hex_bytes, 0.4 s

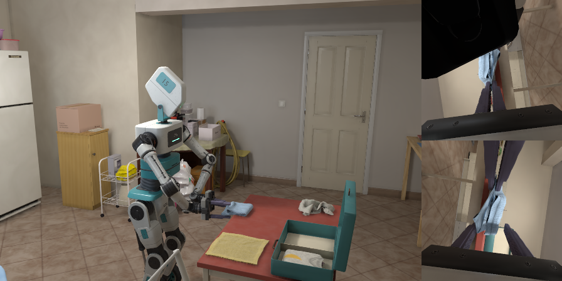R 110 877 2120, 98 0 -18, 0 -100 0, 72. L 120 886 2231, 87 0 -50, 0 100 0, 6. Base. Camera 895, 0 21 98, 100 0 0

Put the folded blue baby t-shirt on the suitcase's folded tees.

7DF7FE8A88008008006FD800800800800800800FF2800800800
